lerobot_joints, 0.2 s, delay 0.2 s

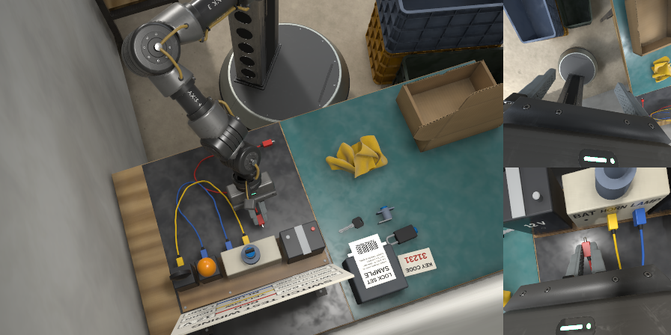R joints 72 122 -111 108 -26 -18 -61, 177 -763 62, 34 -40 -85, -76 -65 0, 14. L joints 151 -7 -118 104 -35 50 -149, 384 -45 372, 0 0 -100, 0 -100 0, 110. Torso joints 724. Base. Camera 309 -1034 1301, -15 30 -94, 94 34 -4
{"right_j1.pos": 72.3, "right_j2.pos": 121.7, "right_j3.pos": -111.0, "right_j4.pos": 108.4, "right_j5.pos": -25.6, "right_j6.pos": -18.5, "right_j7.pos": -61.3, "right_grip.pos": 12, "left_j1.pos": 151.3, "left_j2.pos": -7.0, "left_j3.pos": -118.2, "left_j4.pos": 104.0, "left_j5.pos": -35.5, "left_j6.pos": 50.1, "left_j7.pos": -149.0, "left_grip.pos": 100, "t1.pos": 724.3, "forward.pos": 0.0, "left.pos": 0.0, "turn_left.pos": 0.0}

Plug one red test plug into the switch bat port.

{"right_j1.pos": 72.3, "right_j2.pos": 120.2, "right_j3.pos": -110.8, "right_j4.pos": 106.5, "right_j5.pos": -26.7, "right_j6.pos": -19.1, "right_j7.pos": -58.1, "right_grip.pos": 0, "left_j1.pos": 151.3, "left_j2.pos": -7.0, "left_j3.pos": -118.2, "left_j4.pos": 104.0, "left_j5.pos": -35.5, "left_j6.pos": 50.1, "left_j7.pos": -148.9, "left_grip.pos": 100, "t1.pos": 724.3, "forward.pos": 0.0, "left.pos": 0.0, "turn_left.pos": 0.0}
